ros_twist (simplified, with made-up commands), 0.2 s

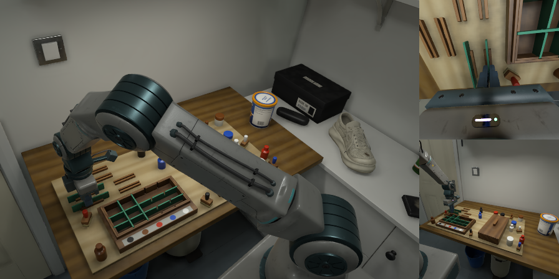R 608 215 34, 0 0 -100, -99 11 0, 2. Base. Camera -8 389 787, 52 -55 -65, -67 -74 9

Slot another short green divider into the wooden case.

twist: {linear: {x: 0.001, y: 0.001, z: 0.059}, angular: {x: 0.00, y: 0.00, z: 0.13}}
gripper: {position: 0.000}
cmd_vel: {linear: {x: 0.000, y: 0.000}, angular: {z: 0.00}}
